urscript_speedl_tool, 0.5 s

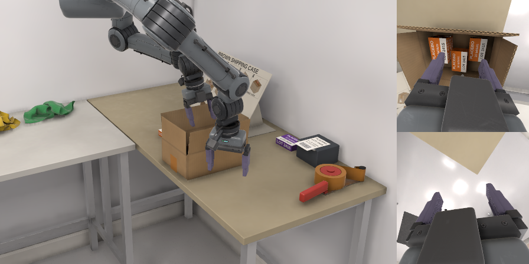R 90 749 1413, 4 99 13, 95 0 -32, 94. L 20 766 1820, 21 98 -3, -91 19 -38, 74. Base. Camera 972, 0 41 91, 100 -1 0

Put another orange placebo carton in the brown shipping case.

speedl(in_tool([0.000, 0.000, 0.000, 0.00, 0.00, 0.00]), a=5) # right
rq_move(0) # right
speedl(in_tool([-0.179, -0.006, -0.066, 0.08, 0.02, 0.07]), a=5) # left
rq_move(39) # left
set_base([0.000, 0.000, 0.000])
